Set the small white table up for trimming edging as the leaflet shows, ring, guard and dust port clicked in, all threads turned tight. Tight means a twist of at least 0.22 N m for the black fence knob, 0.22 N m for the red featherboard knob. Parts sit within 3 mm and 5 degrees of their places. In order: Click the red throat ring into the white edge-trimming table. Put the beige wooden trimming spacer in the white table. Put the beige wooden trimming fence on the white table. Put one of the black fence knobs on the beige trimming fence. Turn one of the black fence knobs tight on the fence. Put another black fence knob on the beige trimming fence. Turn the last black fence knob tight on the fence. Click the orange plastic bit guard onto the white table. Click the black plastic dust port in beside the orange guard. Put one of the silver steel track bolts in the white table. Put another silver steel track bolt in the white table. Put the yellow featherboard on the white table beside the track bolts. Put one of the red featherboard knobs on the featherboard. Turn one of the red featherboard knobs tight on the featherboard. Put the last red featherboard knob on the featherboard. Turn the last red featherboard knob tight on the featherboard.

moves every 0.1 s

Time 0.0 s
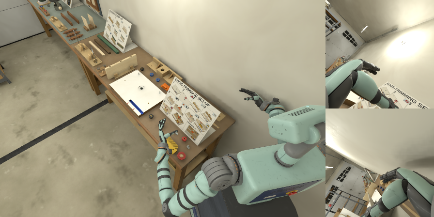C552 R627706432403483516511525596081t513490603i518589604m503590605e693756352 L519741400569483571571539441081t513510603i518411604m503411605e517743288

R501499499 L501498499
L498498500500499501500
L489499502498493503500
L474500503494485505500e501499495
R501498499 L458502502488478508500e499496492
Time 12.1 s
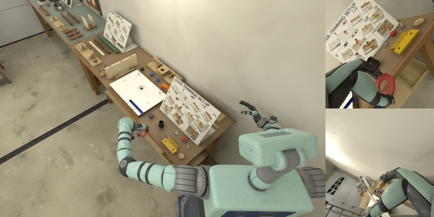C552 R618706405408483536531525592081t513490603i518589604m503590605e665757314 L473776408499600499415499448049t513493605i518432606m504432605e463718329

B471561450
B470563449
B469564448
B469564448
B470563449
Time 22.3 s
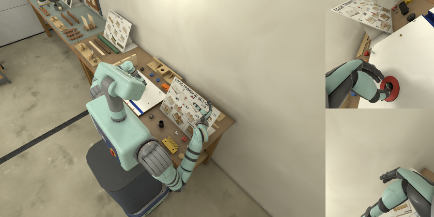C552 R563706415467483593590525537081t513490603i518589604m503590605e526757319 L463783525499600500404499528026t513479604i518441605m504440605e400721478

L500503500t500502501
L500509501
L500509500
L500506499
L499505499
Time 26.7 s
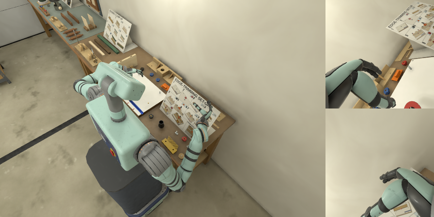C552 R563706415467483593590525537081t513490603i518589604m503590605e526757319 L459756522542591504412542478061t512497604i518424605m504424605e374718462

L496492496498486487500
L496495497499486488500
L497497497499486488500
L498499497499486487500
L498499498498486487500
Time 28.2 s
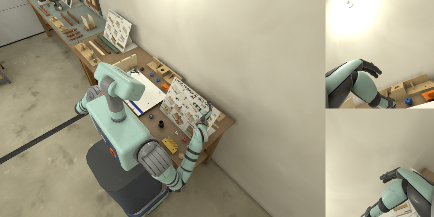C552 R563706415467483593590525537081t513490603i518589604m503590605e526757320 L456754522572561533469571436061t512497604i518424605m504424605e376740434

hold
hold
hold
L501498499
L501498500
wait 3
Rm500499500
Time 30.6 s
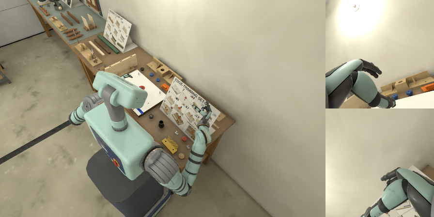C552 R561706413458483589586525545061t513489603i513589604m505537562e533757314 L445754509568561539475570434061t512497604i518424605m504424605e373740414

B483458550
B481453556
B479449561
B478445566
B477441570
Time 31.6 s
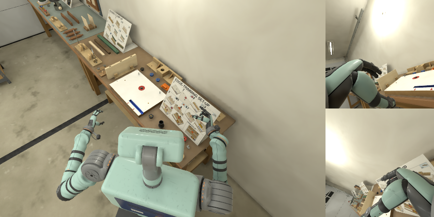C552 R555706399418483554550525583061t513489603i513589604m505537562e580757300 L406754420538561569513571430061t512497604i518424605m504424605e391740308

B474434578
B475435577
B476436576
B476438573
B477442569
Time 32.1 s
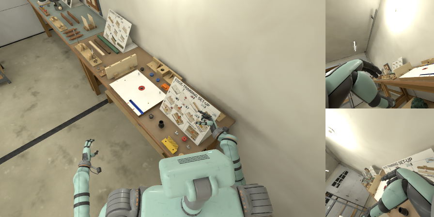C552 R555706391406483528524525594061t513489603i513589604m505537562e607757303 L406754368516561577533571437061t512497604i518424605m504424605e425740256

B478445565
B480449561
B482454556
B483459549
B485464543
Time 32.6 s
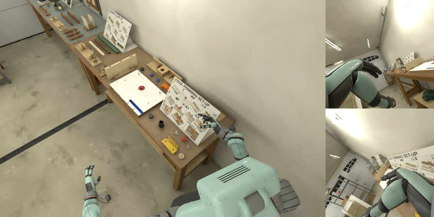C552 R557706385402483508503525597061t513489603i513589604m505537562e627757311 L417754331499561579545571446061t512497604i518424605m504424605e460740224

B487470536
B490476529
B492482522
B495489514
B498495506
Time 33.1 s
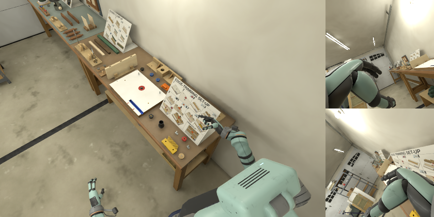C552 R559706383401483499495525597061t513489603i513589604m505537562e636757316 L423753317492561579550571450061t512497604i518424605m504424605e478740212

B502493506
B508483515
B514471526
B520461536
B524453543
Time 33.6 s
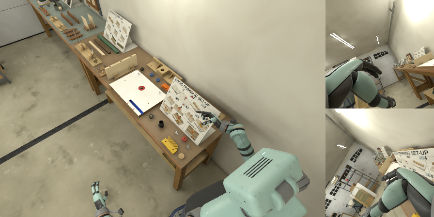C552 R558705392402483490486525596061t513489603i513589604m505537562e642756331 L429754314485561578554571455061t512497604i518424605m504424605e492740214

B526449547
B525450546
B522455541
B518463533
B512475523
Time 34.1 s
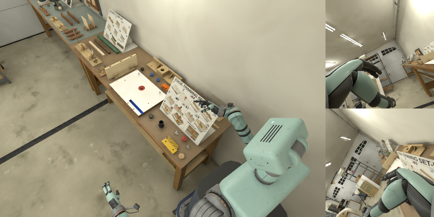C552 R558706411405483475471525592061t513489603i513589604m505537562e649757362 L442754314474562574560571463061t512497604i518424605m504424605e520740224

B506488511
hold
hold
hold
hold
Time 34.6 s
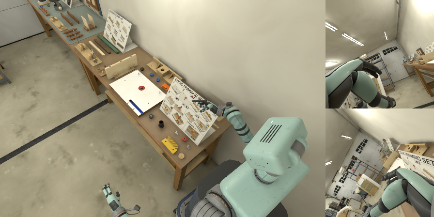C552 R556706410405483474471525592061t513489603i513589604m505537562e649757366 L442754312473561574561571464061t512497604i518424605m504424605e523740225

hold
hold
hold
hold
R507501508500503497500
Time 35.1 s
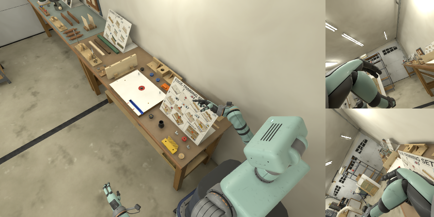C552 R557706411405483474471525592061t513489603i513589604m505537562e649757366 L442754313473561574561571464061t512497604i518424605m504424605e523740225

R515505519500507494500
R522509529500510491500
R525511535500512489500
R526512537500513488500
R526512536500514488500
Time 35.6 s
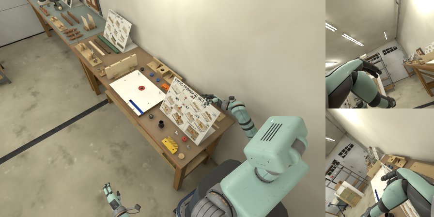C552 R568712427400500492493529596061t513489603i513589604m505537562e655754370 L442754313473561574561571464061t512497604i518424605m504424605e523740225

R526511536501514488500
R526511536501514488500
R526511536500514488500
R525512536500513488500
R525513535500513488500
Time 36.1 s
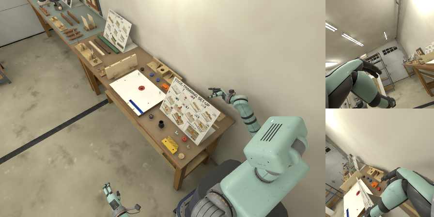C552 R583721450405525519526526593061t513489603i513589604m505537562e658751376 L442754313473561574561571464061t512497604i518424605m504424605e523740225

R524515532500514488500
R521521522501513488500
R518529511501512489500
R517535502500512490500
R516538497500512490500
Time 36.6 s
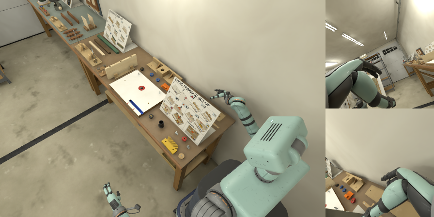C552 R595737458419543540551518584061t513489603i513589604m505537562e658753373 L442754313473561574561571464061t512497604i518424605m504424605e523740225

R515539496500512489500e499510477
R515539496500511490500
R515540496500511490500
R515540496500511490500
R513538497500511490500e495505484
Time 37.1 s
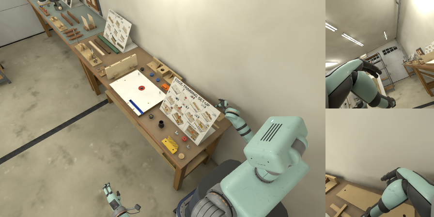C552 R603760457439557555570506571061t513489603i513589604m505537562e656758360 L442754313473561574561571464061t512497604i518424605m504424605e523740225

R510536500500510491500e494503491
R502530508500507494500
R493523516500504496500
R488518523
R484515526
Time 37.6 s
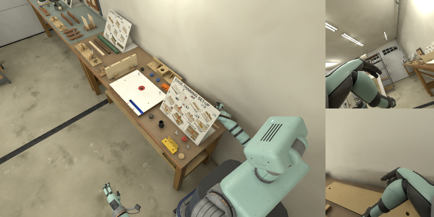C552 R601775465450562560576499565061t513489603i513589604m505537562e650758362 L442754313473561574561571464061t512497604i518424605m504424605e523740225

R482513527
R482512526e483490527
R483512526
R483511526
R485509522
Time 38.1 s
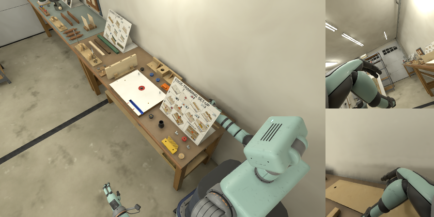C552 R591783479450562560576499565061t513489603i513589604m505537562e639752376 L442754313473561574561570464061t512497604i518424605m504424605e523740225

R489506517
R495502509
hold
hold
hold
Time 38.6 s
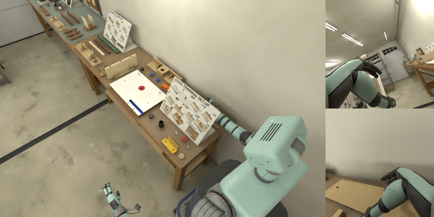C552 R589784483450562560576499565061t513489603i513589604m505537562e635749381 L442754313473561574561571464061t512497604i518424605m504424605e523740225

R501499500
hold
R502502501
R505506503
R507511504
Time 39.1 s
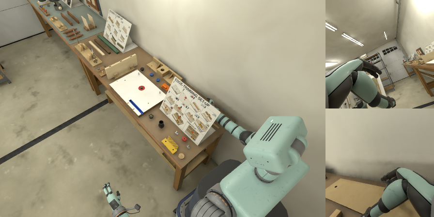C552 R590786484449562560576499565061t513489603i513589604m505537562e635749382 L442754313473561574561570464061t512497604i518424605m504424605e523740226

R507516504501501501500
R506517503
R503515501500500500500
R501511500
R501507500
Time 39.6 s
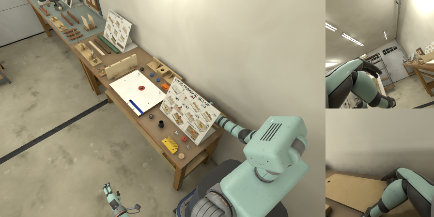C552 R592795485449561561577499564061t513489603i513589604m505537562e634747384 L442754313473561574561570464061t512497604i518424605m504424605e523740225

R501504499
hold
Rt497501500
R501501500
Rt496501500i499499500
Rt497506501
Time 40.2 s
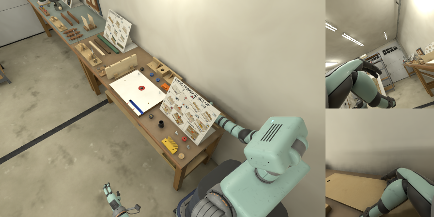C552 R592795485449561561576500564062t515489603i514590604m505537562e633747384 L442754313473561574561571464061t512497604i518424605m504424605e523740226

Rt497510501
hold
Rt497510501
Rt496504501i499492502
Rt496512502i499482504m500500499
Rt497522501i500473504m500500497
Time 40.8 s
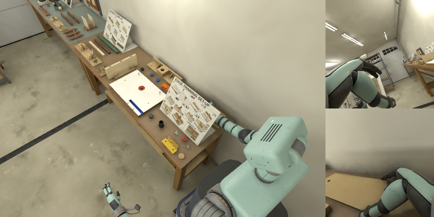C552 R592795485449561561577499564056t517495604i514589604m505537562e633747384 L442754313473561574561571464061t512497604i518424605m504424605e523740226

Rt497530500i500468503
Rt498531500m500500497
Rt498530500m500500497
hold
Rm500500497
hold
R501502499
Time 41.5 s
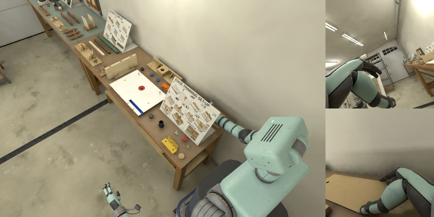C552 R592795485449561561577499564047t519500605i514583606m505537556e633747384 L442754313473561574561571464061t512497604i518424605m504424605e523740226

R500500499i500473501m500500498
R500496500
R501492499
R501487499t498525499m500501498e506502499
R501484499t499513499i501486499e507502500
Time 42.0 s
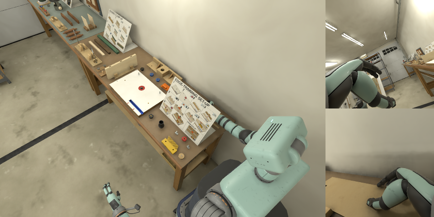C552 R592792485450561561577500564016t515521605i513561607m505537554e635748383 L442754313473561574561570464061t512497604i518424605m504424605e523740225

R501482500t500522493i503473490
R501484500t500526490i503474488
R501490499t498498501i499497501m500499510
Rt499494503i498506504
R501498500t499496503i497504503
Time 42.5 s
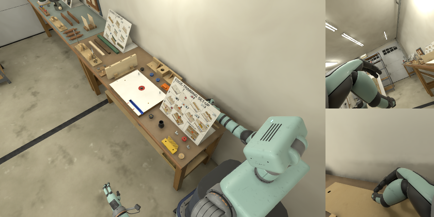C552 R592786485450561561577499564000t513531604i515546605m505536560e637748383 L442754313473561574561571464061t512497604i518424605m504424605e523740225

Rt499501501i499496500
Rt499505500i500495500
R501499499t500495500i499507500
R501499498t500488500i499515500
R500500498501500501500t500482500i499520500
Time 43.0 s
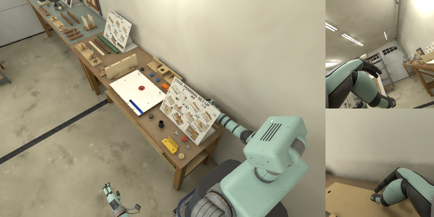C552 R592786485450561561577499564004t513527605i513551606m505537562e637749382 L442754313473561574561571464061t512497604i518424605m504424605e523740225

R500500499502500502500t500481500i500520500
R500500499502500502500t500481500i500519500
R500499498502500502500t500481500i500518500
R500499498502500502500t500481499i500518498
R500500498502500501500t500485498i500514497
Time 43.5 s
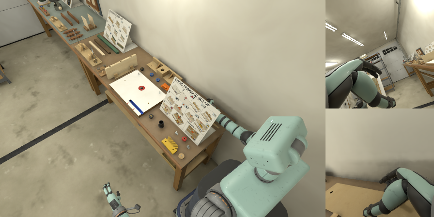C552 R591787484448557563577500564048t512498605i513581606m505537562e637749381 L442754313473561574561570464061t512497604i518424605m504424605e523740225

R500500498502500501500i500508498
R500500498502500502500
R501500498502500502500
R501500499502500502500
R500500499
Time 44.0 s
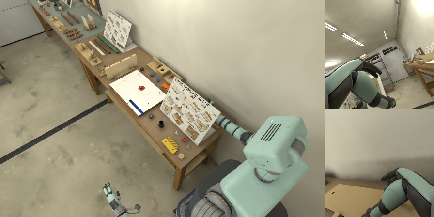C552 R591787484446554565577499564061t512490603i513589604m505537562e637750381 L442754313473561574561570464061t512497604i518424605m504424605e523740225

R500500498502500501500
R500500498502500502500
R500500498502500502500
R500499498502500502500e497502496
R500499498502500502500e495502495
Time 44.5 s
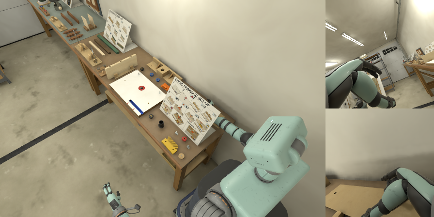C552 R590788483445550567577499564061t512490603i513589604m505537562e636750379 L442754313473561574561570464061t512497604i518424605m504424605e523740225

R500500498e496502496
R500500499501500501500
R501500499501500501500
R501500499501500501500
R501501499
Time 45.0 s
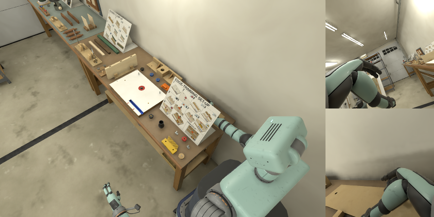C552 R590789482444547568577499564061t512490603i513589604m505537562e635751378 L442754313473561574561570464061t512497604i518424605m504424605e523740225

hold
R501500500
R501501500
R501502500
R501503499
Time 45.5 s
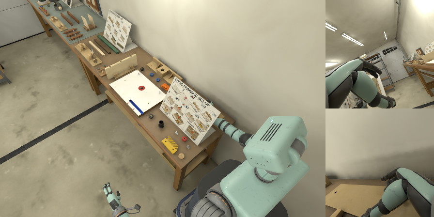C552 R590790483444547568577499564061t512490603i513589604m505537562e635751379 L442754313473561574561570464061t512497604i518424605m504424605e523740225

R501505499
R501509500
R501511500
R501509499
R501504499
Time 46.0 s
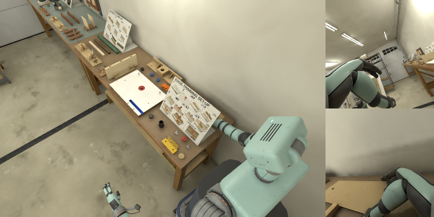C552 R590794483444547568577499564061t512490603i513589604m505537562e633750380 L442754313473561574561571464061t512497604i518424605m504424605e523740225

R501504499
hold
Rm501499500
hold
R502503501
R503503502m501499499
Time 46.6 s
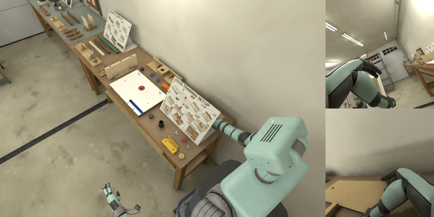C552 R590795482444547568576498564061t513489603i513589604m505537563e633749380 L442754313473561574561571464061t512497604i518424605m504424605e523740225

R504503502
R504504502
R504504502
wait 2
Rt500506502i500497501m500502501
Ri500495502
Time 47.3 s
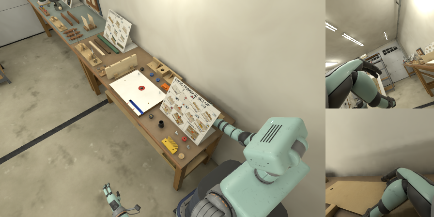C552 R590795483444547568577498564061t513489603i513589604m505535561e633749381 L442754312473561574561571464061t512497604i518424605m504424605e523740225

hold
Rt500499500i500495501
Rt500504501
Rt500515503i500488502m500501500
Rt499526504i500480502m500500498
